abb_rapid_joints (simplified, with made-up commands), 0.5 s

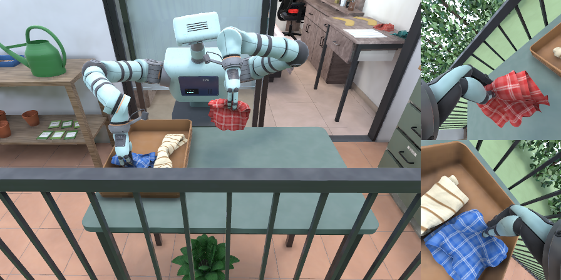R joints 124 62 -95 78 -107 85 -163, 672 -200 878, -31 0 -95, 95 0 -31, 0, tips 13 34 106, 18 47 107, 2 45 107. L joints 136 66 -75 99 123 -116 111, 589 141 1047, 0 0 -100, -98 -18 0, 0, tips 7 -39 101, 18 -43 104, 5 -50 107. Torso joints 82. Base. Camera 1354 116 1468, -81 -5 -59, -4 100 -2
T_ROB_R: MoveAbsJ [124.0,61.8,-94.5,77.9,-107.1,85.4,-162.6], v10, fine, tool0;
T_ROB_R: g_MoveTo 0.0;
T_ROB_R: Set_thumb [13.3,34.2,105.8];
T_ROB_R: Set_index [17.8,46.8,106.8];
T_ROB_R: Set_middle [1.9,44.8,106.7];
T_ROB_L: MoveAbsJ [135.8,65.8,-75.4,99.2,123.3,-115.7,110.6], v10, fine, tool0;
T_ROB_L: g_MoveTo 0.0;
T_ROB_L: Set_thumb [7.2,-38.5,101.3];
T_ROB_L: Set_index [18.5,-43.1,104.3];
T_ROB_L: Set_middle [5.5,-49.7,106.5];
Set_torso [82.2];
Set_base [0.0,0.0,0.0];

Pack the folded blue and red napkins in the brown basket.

T_ROB_R: MoveAbsJ [120.2,57.3,-94.0,70.4,-107.8,80.1,-163.4], v100, fine, tool0;
T_ROB_R: g_MoveTo 0.4;
T_ROB_R: Set_thumb [16.1,64.0,93.4];
T_ROB_R: Set_index [16.3,26.5,97.5];
T_ROB_R: Set_middle [3.8,34.4,101.4];
T_ROB_L: Set_thumb [16.7,-60.9,89.4];
T_ROB_L: Set_index [15.9,-26.5,95.4];
T_ROB_L: Set_middle [4.5,-35.9,99.7];
Set_base [0.0,-0.1,0.0];
